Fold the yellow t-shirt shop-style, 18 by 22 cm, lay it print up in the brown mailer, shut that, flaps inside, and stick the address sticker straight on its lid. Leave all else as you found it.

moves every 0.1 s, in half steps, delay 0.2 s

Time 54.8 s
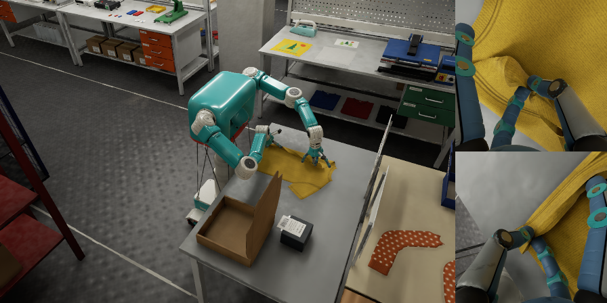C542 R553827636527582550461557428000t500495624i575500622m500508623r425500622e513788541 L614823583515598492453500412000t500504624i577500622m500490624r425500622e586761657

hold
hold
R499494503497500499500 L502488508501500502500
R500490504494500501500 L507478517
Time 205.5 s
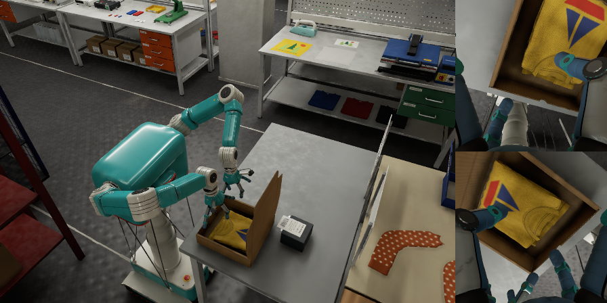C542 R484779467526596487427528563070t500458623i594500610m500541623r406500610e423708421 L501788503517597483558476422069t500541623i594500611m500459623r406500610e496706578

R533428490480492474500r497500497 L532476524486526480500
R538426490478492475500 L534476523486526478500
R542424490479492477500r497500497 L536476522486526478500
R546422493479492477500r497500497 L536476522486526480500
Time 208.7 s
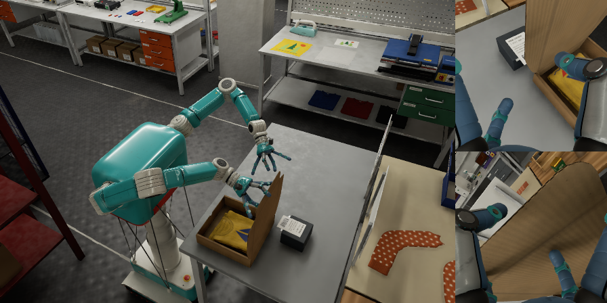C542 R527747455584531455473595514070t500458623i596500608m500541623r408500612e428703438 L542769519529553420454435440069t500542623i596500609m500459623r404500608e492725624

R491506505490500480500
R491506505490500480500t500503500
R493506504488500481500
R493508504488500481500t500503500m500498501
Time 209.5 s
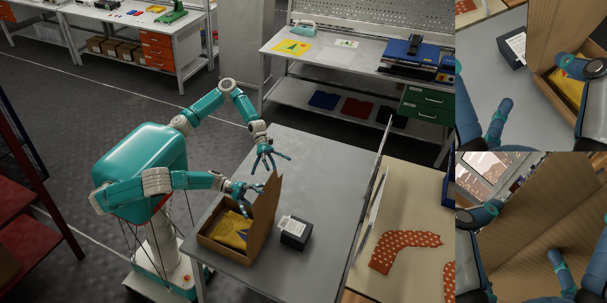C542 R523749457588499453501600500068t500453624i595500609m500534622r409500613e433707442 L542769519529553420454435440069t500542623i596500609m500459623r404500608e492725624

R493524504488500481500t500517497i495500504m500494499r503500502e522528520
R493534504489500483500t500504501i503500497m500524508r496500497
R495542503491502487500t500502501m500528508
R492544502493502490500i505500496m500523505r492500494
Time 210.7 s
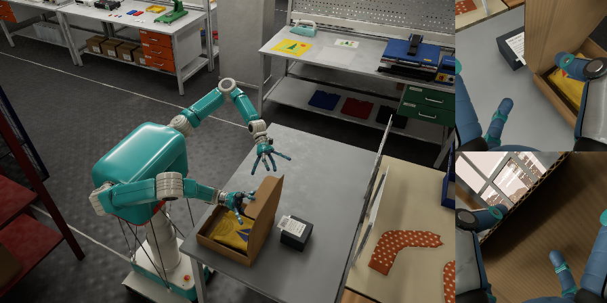C542 R519762459586478454520598490069t500460623i596500608m500542623r406500611e441719447 L542769519529553420454435440069t500542623i596500609m500459623r404500608e492725624

Rr498500498
Rt500507499
Rt500506499
R499504498r498500498
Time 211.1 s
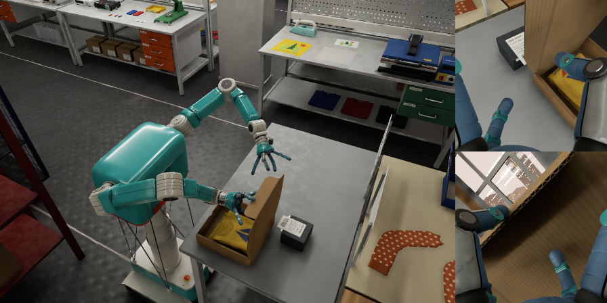C542 R519762459586479454519598490068t500461623i596500608m500542623r407500611e441719447 L542769519529553420454435440069t500542623i596500609m500459623r404500608e492725624

R499512498502500504500t500505500
R502518499503500505500
R502520499t500505500r498500498
R501522497501500506500r496500496e505508504
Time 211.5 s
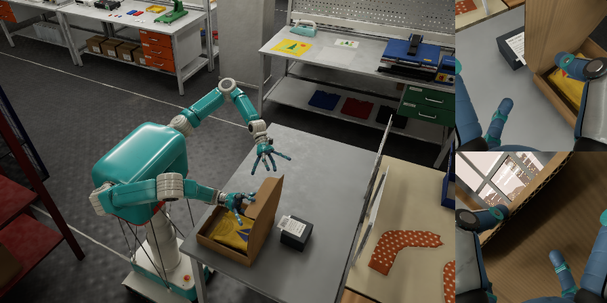C542 R519764459586480454518598491070t500459623i596500608m500542623r408500612e441720447 L542769519529553420454435440069t500542623i596500609m500459623r404500608e492725624

R501522497502500508500t500506499
R502518499
R500514500502502504500
R500510500t500507498
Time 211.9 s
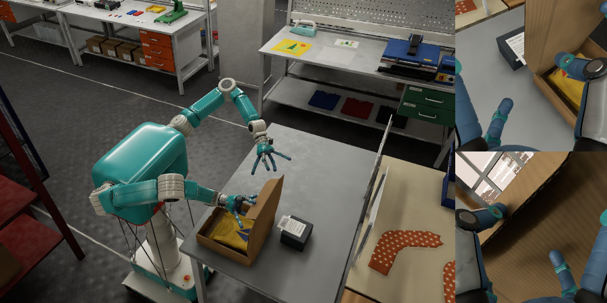C542 R519767459587483454515599492071t500457624i596500608m500542623r408500612e442721447 L542769519529553420454435440069t500542623i596500609m500459623r404500608e492725624

Rt500508498
hold
hold
Rt500508499
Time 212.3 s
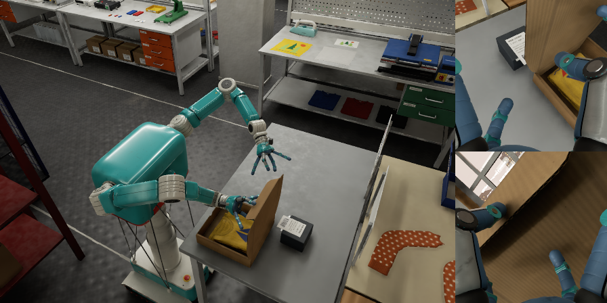C542 R519768459587483453515599493071t500457623i596500608m500542623r408500612e442722448 L542769519529553420454435440069t500542623i596500609m500459623r404500608e492725624

R497498499
R496490500
R495482503500500504500t500508499
R490476503504500507500
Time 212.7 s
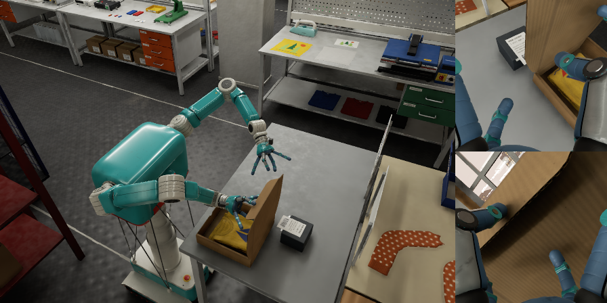C542 R519768459587484454515599493070t500459623i596500608m500542623r408500612e442721447 L542769519529553420454435440069t500542623i596500609m500459623r404500608e492725624

R486470503505502511500
R482466505506502512500
R476464506506500512500t500503500
R470466506507500514500t500501500
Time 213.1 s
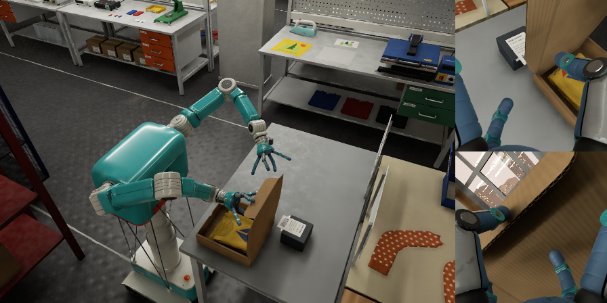C542 R516762460588491453508600496066t500463623i596500608m500542623r408500612e438715445 L542769519529553420454435440069t500542623i596500609m500459623r404500608e492725624

R467470506508500516500e470456489
R464476505507500514500t500499500
R471484504505500509500t500498500
R486492503t500497500
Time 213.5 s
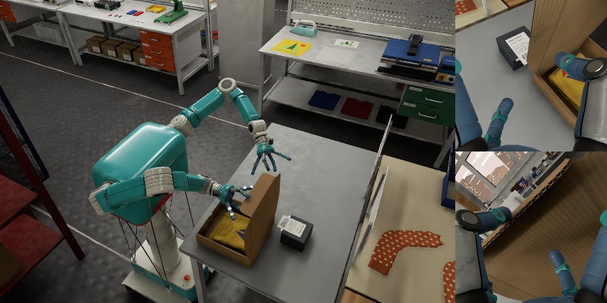C542 R509757461588503453497600501066t500463623i596500608m500542623r408500612e432706442 L542769519529553420454435440069t500542623i596500609m500459623r404500608e492725624

R496496502501500502500t500497500
hold
Rt500498500
hold
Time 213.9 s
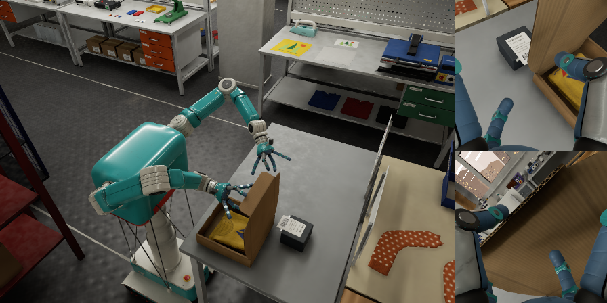C542 R508756462588505453495600502069t500459623i596500608m500542623r408500612e431704441 L542769519529553420454435440069t500542623i596500609m500459623r404500608e492725624

hold
R496488500502500504500
R491480500504500507500
R486472498506500508500r498500498
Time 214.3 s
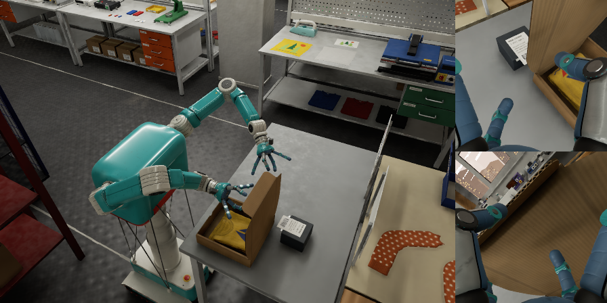C542 R508756461588507453494600503070t500458623i596500608m500542623r408500612e430704441 L543769519529553420454435440069t500542623i596500609m500459623r404500608e492725624

R482470496507500510500
R476470492507500514500r496500496
R469472491508500516500
R466478490507500514500
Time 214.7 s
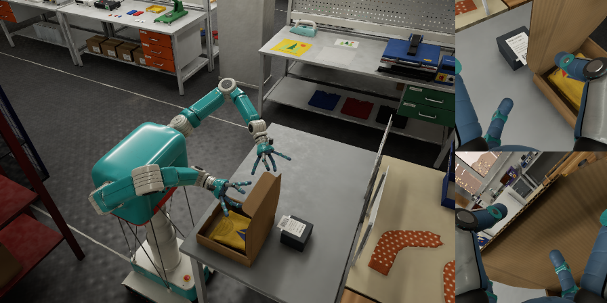C542 R504750460587516454486599508070t500458623i596500608m500542623r409500613e424699436 L542769519529553420454435440069t500542623i596500609m500459623r404500608e492725624

R468486489506500512500e468478481
R480492492
hold
hold
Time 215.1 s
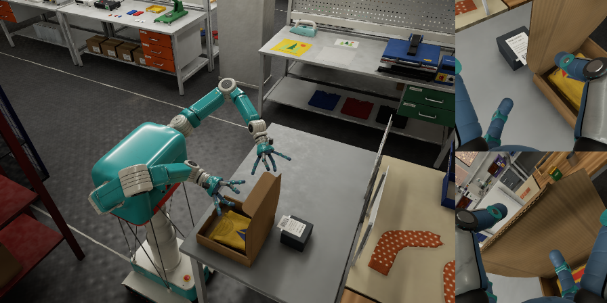C542 R498747458585526455477597512070t500458623i596500608m500542623r408500612e417694432 L542769519529553420454435440069t500542623i596500609m500459623r404500608e492725624

hold
R494498492496494502500
R488500481492488506500
R484502472488482508500
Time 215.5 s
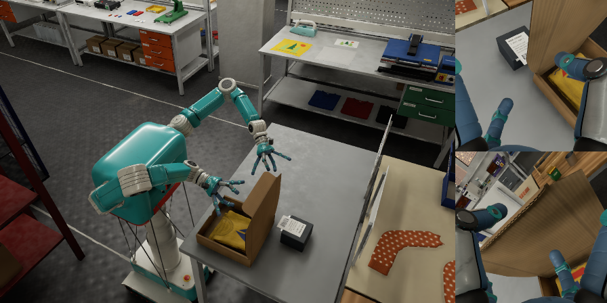C542 R498748458586526456477597511070t500458623i596500608m500542623r408500612e417694431 L542769519529553420454435440069t500542623i596500609m500459623r404500608e492725624

R484504468486478507500
R481508463484474508500
R480512461483470511500e446504442
R481514458481470512500
